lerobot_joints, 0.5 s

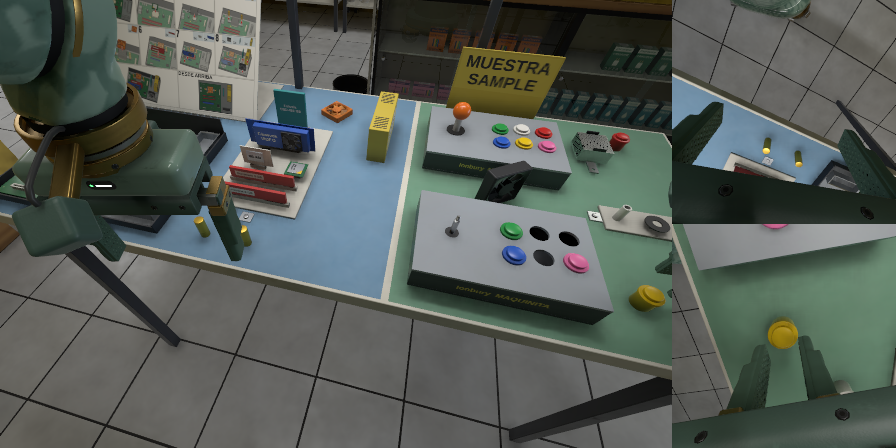R joints 113 89 -110 113 -124 101 -87, 388 -463 72, 1 0 -100, 98 -17 0, 28. L joints 131 45 -103 132 144 -100 114, 350 160 202, 0 0 -100, 0 100 0, 110. Torso joints 283. Base. Camera 165 0 463, 63 0 -77, 0 -100 0
{"right_j1.pos": 113.4, "right_j2.pos": 89.3, "right_j3.pos": -109.7, "right_j4.pos": 113.3, "right_j5.pos": -123.6, "right_j6.pos": 101.4, "right_j7.pos": -87.4, "right_grip.pos": 26, "left_j1.pos": 131.4, "left_j2.pos": 45.1, "left_j3.pos": -102.7, "left_j4.pos": 132.2, "left_j5.pos": 144.0, "left_j6.pos": -99.9, "left_j7.pos": 114.1, "left_grip.pos": 100, "t1.pos": 283.0, "forward.pos": 0.0, "left.pos": 0.0, "turn_left.pos": 0.0}

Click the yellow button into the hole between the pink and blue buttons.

{"right_j1.pos": 109.4, "right_j2.pos": 88.9, "right_j3.pos": -111.7, "right_j4.pos": 112.8, "right_j5.pos": -122.7, "right_j6.pos": 93.5, "right_j7.pos": -83.8, "right_grip.pos": 26, "left_j1.pos": 131.4, "left_j2.pos": 45.1, "left_j3.pos": -102.7, "left_j4.pos": 132.2, "left_j5.pos": 144.0, "left_j6.pos": -99.9, "left_j7.pos": 114.1, "left_grip.pos": 100, "t1.pos": 283.0, "forward.pos": 0.0, "left.pos": -0.1, "turn_left.pos": 0.0}
